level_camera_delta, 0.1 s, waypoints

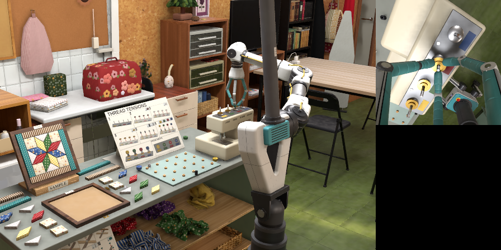R 260 694 2393, 0 100 0, 72 0 -69, 16, tips 0 -14 198, 14 7 199, -13 7 198. Base. Camera 1717, 0 32 95, 100 -1 0

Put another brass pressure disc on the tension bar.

R500509500499501500485t500507498i487494496m511495496 B500500500
